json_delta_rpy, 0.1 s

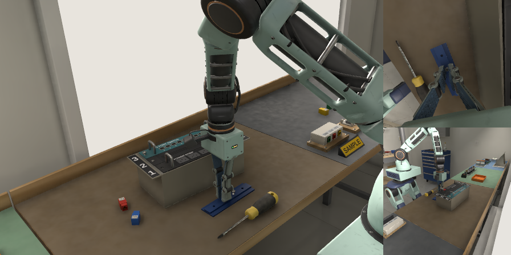R 461 14 35, 0 0 -100, 99 -10 0, 9. Base. Camera -154 602 639, 70 -57 -44, -65 -76 -6

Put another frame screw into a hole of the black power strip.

{"arm": {"position": {"x": 0.3, "y": -0.2, "z": 10.0}, "grip": 0.00}}
